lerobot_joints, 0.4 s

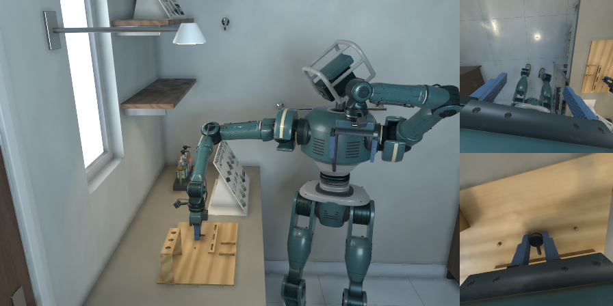R joints 49 84 -80 93 -97 59 85, 346 -509 824, 0 -1 -100, -96 -28 0, 24. L joints 134 22 -103 88 -50 97 -116, 411 68 1261, 0 0 -100, 0 -100 0, 110. Torso joints 445. Base. Camera 1614 86 1683, -89 -31 -34, -33 94 -1
{"right_j1.pos": 48.7, "right_j2.pos": 84.3, "right_j3.pos": -80.4, "right_j4.pos": 93.4, "right_j5.pos": -97.0, "right_j6.pos": 58.7, "right_j7.pos": 84.6, "right_grip.pos": 22, "left_j1.pos": 133.6, "left_j2.pos": 22.0, "left_j3.pos": -102.6, "left_j4.pos": 87.9, "left_j5.pos": -50.2, "left_j6.pos": 96.7, "left_j7.pos": -116.1, "left_grip.pos": 100, "t1.pos": 445.1, "forward.pos": 0.0, "left.pos": 0.0, "turn_left.pos": 0.0}

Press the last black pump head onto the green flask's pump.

{"right_j1.pos": 49.3, "right_j2.pos": 85.7, "right_j3.pos": -79.6, "right_j4.pos": 95.0, "right_j5.pos": -96.6, "right_j6.pos": 60.2, "right_j7.pos": 84.6, "right_grip.pos": 0, "left_j1.pos": 133.6, "left_j2.pos": 22.0, "left_j3.pos": -102.6, "left_j4.pos": 87.9, "left_j5.pos": -50.2, "left_j6.pos": 96.7, "left_j7.pos": -116.1, "left_grip.pos": 100, "t1.pos": 445.2, "forward.pos": -0.1, "left.pos": 0.0, "turn_left.pos": 0.0}
